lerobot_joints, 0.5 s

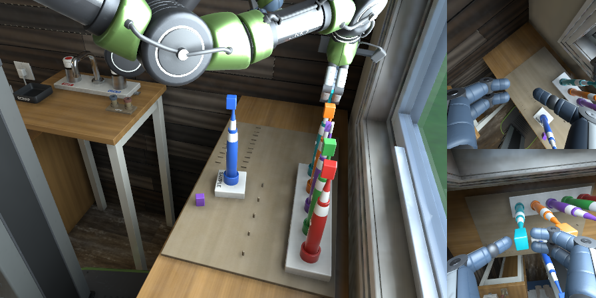R joints -29 47 54 29 -76 132, 651 159 255, -4 -3 -100, -23 -97 4, 26, tips 0 -23 130, 12 21 130, -12 21 130. L joints 10 9 131 21 -105 116, 528 304 348, 27 35 -90, 57 -81 -15, 33, tips 0 25 129, 12 -25 130, -12 -25 131. Torso joints 763. Base. Camera 446 -545 623, -4 80 -60, 100 5 1
{"right_j1.pos": -29.4, "right_j2.pos": 47.0, "right_j3.pos": 53.6, "right_j4.pos": 29.0, "right_j5.pos": -75.6, "right_j6.pos": 132.5, "right_grip.pos": 21, "right_thumb_x.pos": 0.0, "right_thumb_y.pos": -22.6, "right_thumb_z.pos": 129.8, "right_index_x.pos": 11.5, "right_index_y.pos": 20.9, "right_index_z.pos": 130.3, "right_middle_x.pos": -11.5, "right_middle_y.pos": 21.1, "right_middle_z.pos": 130.2, "left_j1.pos": 10.0, "left_j2.pos": 9.5, "left_j3.pos": 130.6, "left_j4.pos": 21.0, "left_j5.pos": -105.1, "left_j6.pos": 116.1, "left_grip.pos": 26, "left_thumb_x.pos": 0.0, "left_thumb_y.pos": 25.3, "left_thumb_z.pos": 129.0, "left_index_x.pos": 11.5, "left_index_y.pos": -24.8, "left_index_z.pos": 130.4, "left_middle_x.pos": -11.5, "left_middle_y.pos": -24.6, "left_middle_z.pos": 130.7, "t1.pos": 763.4, "forward.pos": 0.0, "left.pos": 0.0, "turn_left.pos": 0.0}

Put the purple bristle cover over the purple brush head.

{"right_j1.pos": -29.8, "right_j2.pos": 44.1, "right_j3.pos": 65.4, "right_j4.pos": 28.4, "right_j5.pos": -82.9, "right_j6.pos": 133.8, "right_grip.pos": 21, "right_thumb_x.pos": 0.0, "right_thumb_y.pos": -22.7, "right_thumb_z.pos": 129.8, "right_index_x.pos": 11.5, "right_index_y.pos": 21.1, "right_index_z.pos": 130.2, "right_middle_x.pos": -11.5, "right_middle_y.pos": 20.5, "right_middle_z.pos": 130.2, "left_j1.pos": 9.9, "left_j2.pos": 9.5, "left_j3.pos": 130.6, "left_j4.pos": 21.0, "left_j5.pos": -105.1, "left_j6.pos": 116.1, "left_grip.pos": 26, "left_thumb_x.pos": 0.0, "left_thumb_y.pos": 24.9, "left_thumb_z.pos": 128.6, "left_index_x.pos": 11.5, "left_index_y.pos": -25.3, "left_index_z.pos": 130.6, "left_middle_x.pos": -11.5, "left_middle_y.pos": -24.9, "left_middle_z.pos": 130.9, "t1.pos": 763.4, "forward.pos": 0.1, "left.pos": 0.0, "turn_left.pos": 0.0}
